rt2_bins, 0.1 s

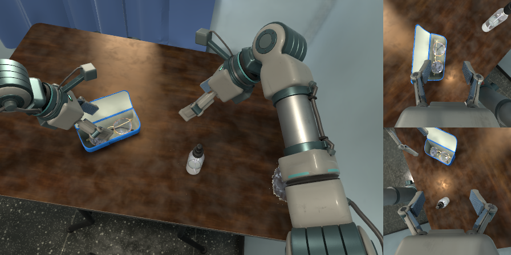R 568 -65 205, -7 54 -84, 97 -17 -19, 96. L 490 132 127, 39 -39 -84, -64 -77 6, 70. Camera 206 -113 681, 53 6 -85, 29 -95 11

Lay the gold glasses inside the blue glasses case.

0 128 128 128 128 128 128 0 118 131 138 128 128 128 0
